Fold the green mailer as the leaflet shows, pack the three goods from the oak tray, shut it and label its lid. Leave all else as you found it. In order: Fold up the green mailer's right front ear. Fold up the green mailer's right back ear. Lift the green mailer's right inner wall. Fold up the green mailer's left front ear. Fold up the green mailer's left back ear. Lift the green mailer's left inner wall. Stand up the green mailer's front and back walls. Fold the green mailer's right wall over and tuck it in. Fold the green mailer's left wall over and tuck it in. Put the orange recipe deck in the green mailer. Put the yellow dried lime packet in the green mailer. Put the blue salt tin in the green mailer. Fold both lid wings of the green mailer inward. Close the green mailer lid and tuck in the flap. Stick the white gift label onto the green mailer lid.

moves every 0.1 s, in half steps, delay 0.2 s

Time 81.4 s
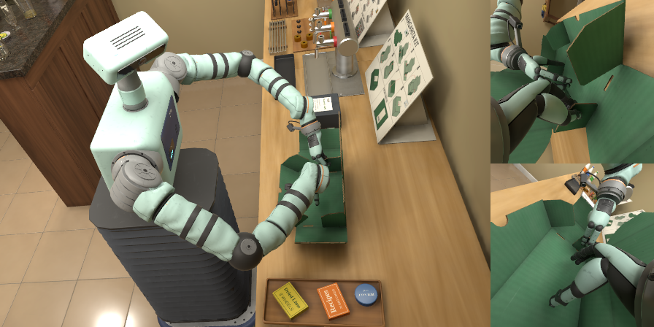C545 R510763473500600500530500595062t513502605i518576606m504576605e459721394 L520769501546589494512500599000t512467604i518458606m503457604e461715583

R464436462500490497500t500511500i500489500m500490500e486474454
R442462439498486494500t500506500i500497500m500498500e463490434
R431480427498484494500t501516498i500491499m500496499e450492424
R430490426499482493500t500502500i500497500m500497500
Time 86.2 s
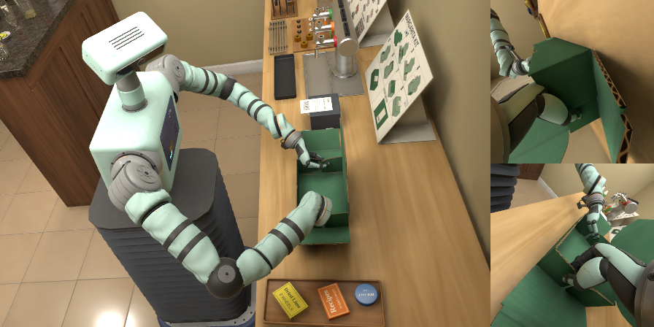C545 R504768446500600501512499599000t512532604i518541605m502542605e448720377 L519769500588546489512500599000t512467604i518458605m503457604e440738585

hold
hold
Rt503523489i497482491m503490494
Rt501508497i499494497m501497498
Rt500499500i500501500m500501500
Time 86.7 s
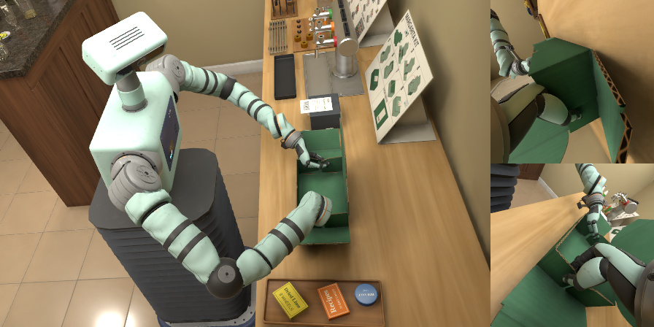C545 R504768446500600501512499599000t512532604i518541605m501542605e448720377 L519769501588547490511500599000t512467604i518458605m503457604e439738585

Ri500502500m500502500
Rt500499500i500502500m500502500
Rt500499500i500502500m500503500
Rt500495500i500508500m499507500
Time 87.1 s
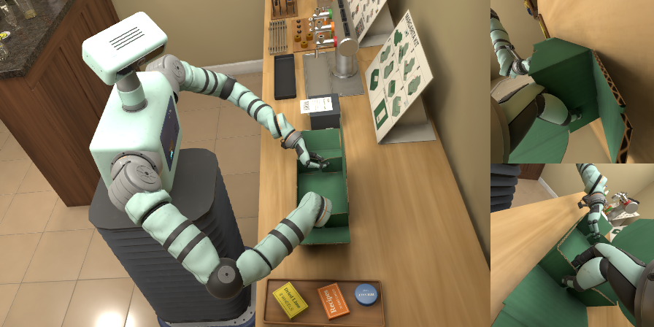C545 R503769446500600500511500599001t512530604i518544605m501544605e447721377 L519769500588547490511500599000t512467604i518458605m503457604e439738585

Rt501489500i500514500m500513501
R500498503t501485500i500517500m500513500
Rt501483500i500517500m501514500 L498518504
Rt500482500i500517500m502516500
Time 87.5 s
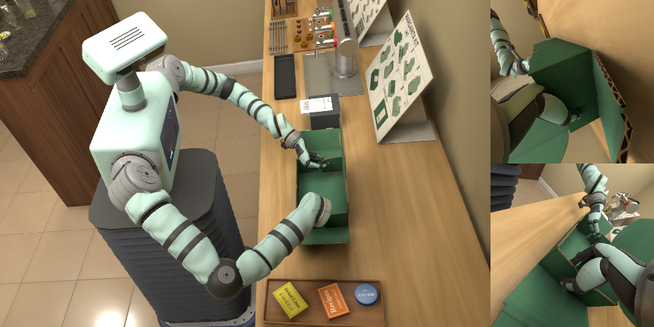C545 R503769446500600500511500599023t512520604i518557605m501555605e447721377 L519769500588546490511500599000t512467604i518458605m503457604e439738585

Rt500482500i500517500m502518501
Rt500486500i499514500m501517500
Rt500493500m501511500
hold
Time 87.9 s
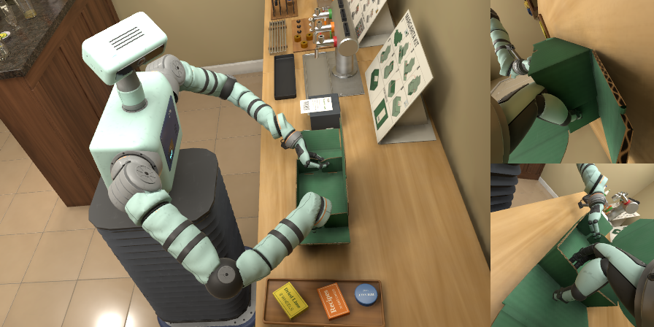C545 R503769446500600500511500599065t513499605i518578606m503576606e447721377 L519769500588547490511500599000t512467604i518458605m503457604e439738585

hold
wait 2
R500494503
R500470503
R500444500
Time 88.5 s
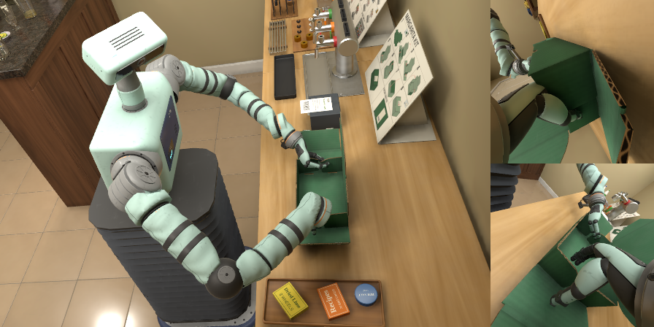C545 R503769446500600500511500599072t512497605i517581606m504581605e447721377 L519769500588547490511500599000t512467604i518458605m503457604e439738585

R502428496502500493500
R505420488504498486500
R509416471510496478500
R510424451513496473500
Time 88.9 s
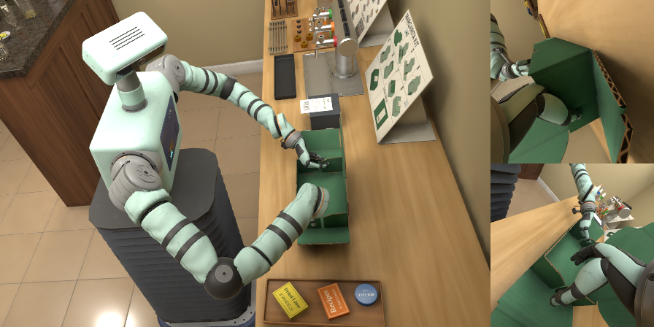C545 R504752444508600503510496599072t512497605i517581606m504581605e448714373 L519769500588547490511500599000t512467604i518458605m503457604e439738585

R506452425512500471500
R503484404513502473500
R503500394513504475500
R503508394513506478500
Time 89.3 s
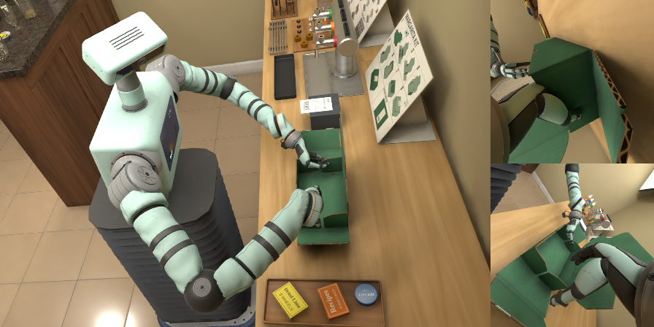C545 R506744426529595513508484598072t512497605i517581606m504581605e435711362 L519769500588547490511500599000t512467604i518458605m503457604e440738585

R502518400513504478500
R500528409513504481500
R498548438511504488500
R499566466509502495500
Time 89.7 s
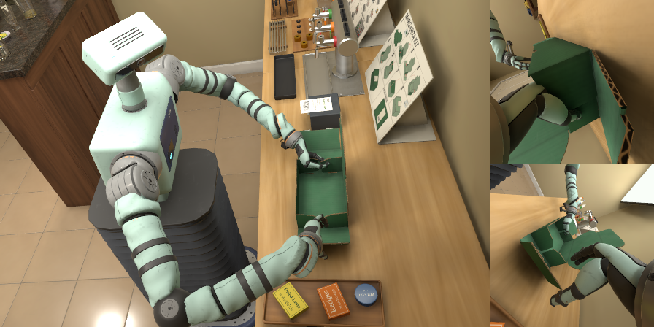C545 R507749405543588521508472596072t512497605i517581606m504581605e420716357 L519769500588547490511500599000t512467604i518458605m503457604e440738585

R501572486509500498500
R500570497508500501500
R502554520506500500500
R502536541
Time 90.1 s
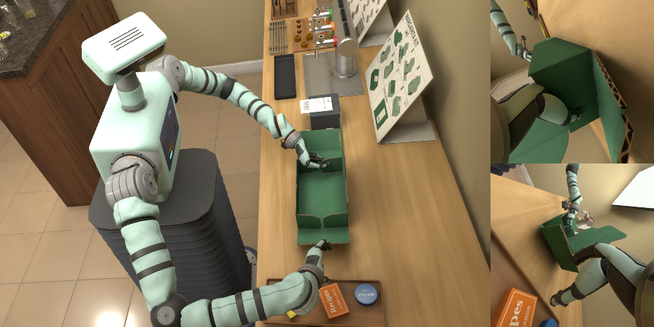C545 R507764402544585528508465593072t512497605i517581606m504581605e417727362 L519769500588547490511500599000t512467604i518458605m503457604e440738585

R503520555497502500500
R506506561
R505494557510500499500
R504486550526500499500
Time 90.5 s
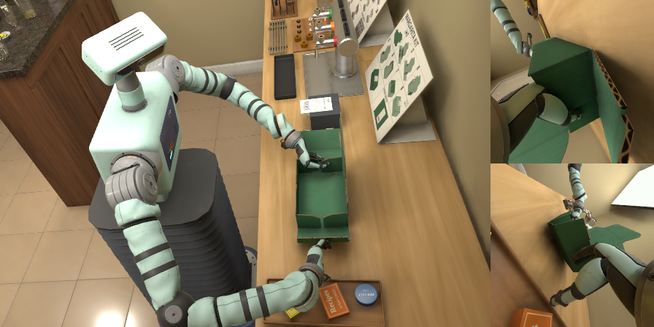C545 R508768412545585527509466594072t512497605i517581606m504581605e418732366 L519769500588547490511500599000t512467604i518458605m503457604e440738585

R504484547533500498500m500501500
R505482549536500495500
R505484554536500495500i501502499
R505486557534500497500i501503499
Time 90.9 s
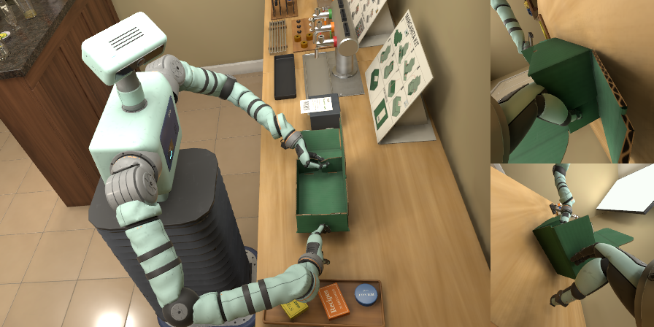C545 R509765423546576546507445583071t512497605i517579606m504582605e418739372 L519769500588547490511500599000t512467604i518458605m503457604e440738585

R503488558530500498500
R505490557524500497500i501504500
R506494556520500498500i501503500
R505496554517500498500
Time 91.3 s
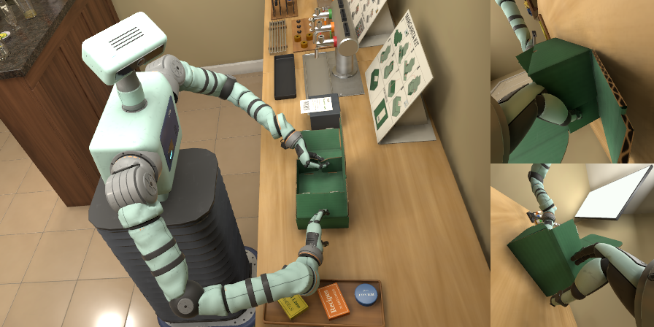C545 R510762436548562562506427568073t512497605i518582605m504582605e419747381 L519769500588547490511500599000t512467604i518458605m503457603e439738585

R506500553511500498500i501500500
R507504547507500499500
R504502529i500499500
Ri500498500
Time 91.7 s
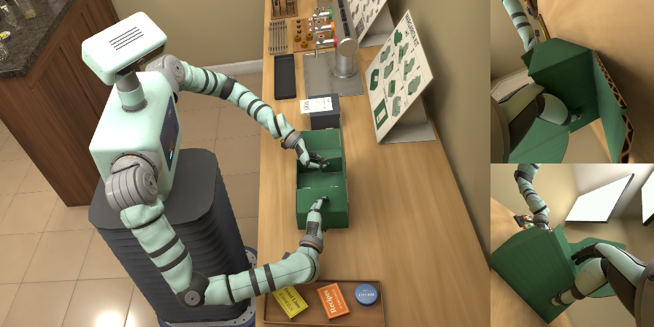C545 R512762447548555568505420560073t512497605i518584605m504582605e421751390 L519769500588547490511500599000t512467604i518458605m503457604e439738585

R500498503500500500500
Ri500498500
R501500502497500500500t500503500m500498500
R502504506483500502500t500508500m500492500
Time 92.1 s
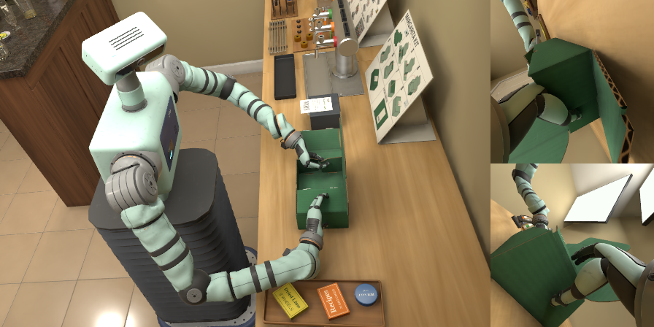C545 R512762448548555569505420560073t512497605i518583605m504582605e421751390 L519769500588547490511500599000t512467604i518458605m503457603e439738585

R502508511469500504500t500511500m500488500
R501510513463500503500t500511500m500488500e518468460
R501512510461500505500t500504500i500494501m500499500
R499512508461500505500t501504500i500493501
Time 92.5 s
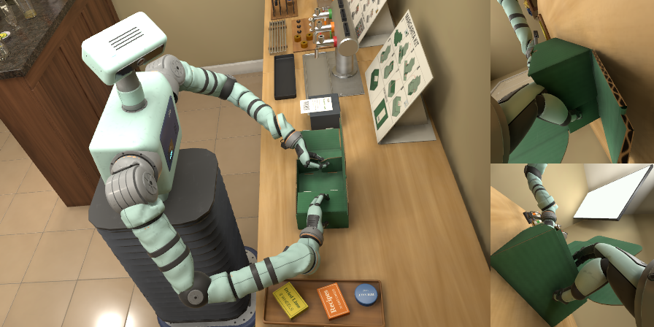C545 R512764449547567557507433574060t512505605i518582605m503573606e423747385 L519769500588547490511500599000t512467604i518458605m503457603e439738585

R501512510463500503500t502506500i500491500m500499499
R501512510461500505500i500494500
R501512507461498505500t501506500i500495500m500496500
R500512506461498505500t501507500i500496500m500496500
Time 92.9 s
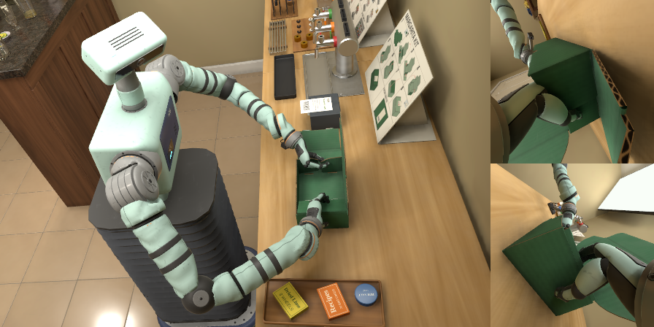C545 R512768450545582534508458590051t512509605i518574605m503572605e430738378 L519769500588547490511500599000t512467604i518458605m503457603e439738585

R500510506461500505500i500495500
R501510504463500503500t501506499i500495500m500496500
R500508503463500503500t501507499i500494500m500496500
R498506501464500505500t500508499i500493500m500496500
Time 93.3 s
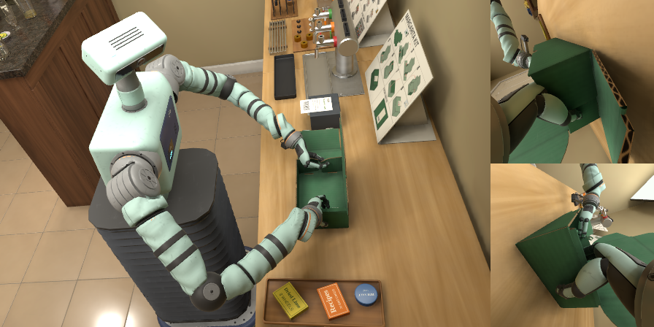C545 R512771449543590506509489599041t513514604i517570605m503567605e437731376 L519769500588547490511500599000t512467604i518458605m503457603e439738585

R500504500470500502500t500509499i500493500m500495500
R500500500483500502500t501510498i500493499m500495499
R499498498t501511498i500493499m500495499
Rt501511498i500492499m500495499
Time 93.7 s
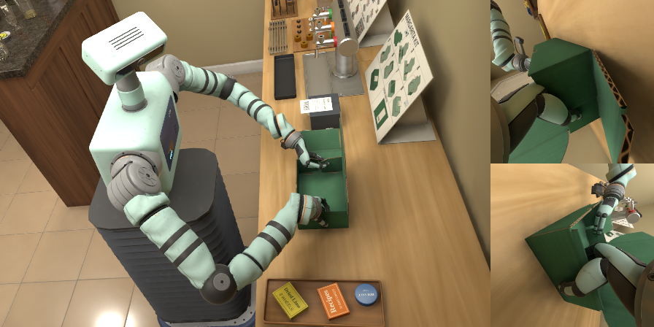C545 R512772448542590490509506599031t513520604i517564605m503562605e443727378 L519769500588547490511500599000t512467604i518458605m503457603e439738585

R500498500t501511498i500491499m500495500
Rt501513497i500490498
Rt501514496i500490498m500494499
Rt501516496i500489498
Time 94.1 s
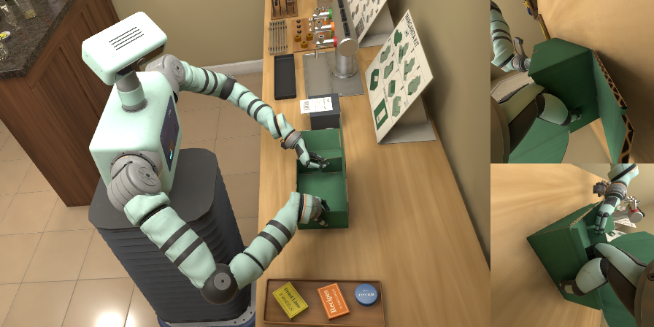C545 R512772448541591490509507599025t513522604i518561605m503559605e443727378 L519769500588547490511500599000t512467604i518458605m503457603e439738585

Rm500494498
Rt501514496i500492498
R498498501504500499500t501518494i499489497m500494498
R499496498511500498500t501519493i499488497
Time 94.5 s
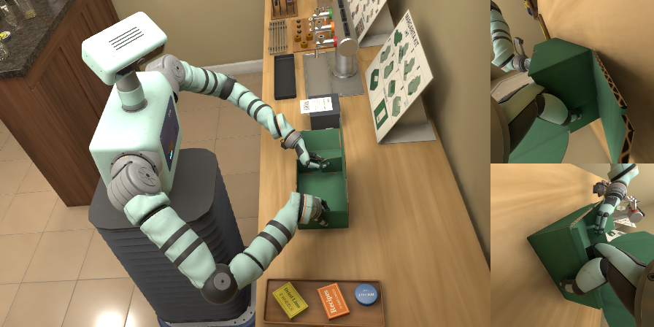C545 R512772447541591491509506599022t513523604i518559605m503557604e443727378 L519769500588547490511500599000t512467604i518458605m503457603e439738585

R500494494517500498500t502521493i499487497m501493498
R501494492520500498500m501492498
R499496493520500498500i500487496
R499496493520500498500t502518494i500486496m500490497
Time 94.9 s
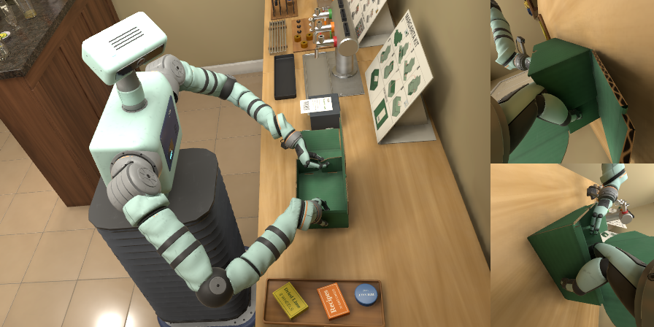C545 R512772447542591501509494599018t512527603i517558605m504557605e439728375 L519769500588547490511500599000t512467604i518458605m503457603e439738585

R499498493514500498500t502520493i500484495m500488496
R501498492509500498500t503521492i499483495m500487495
R502502496497500500500t503521491i499481494m500486494
R500508500483500502500i499481493m500485493
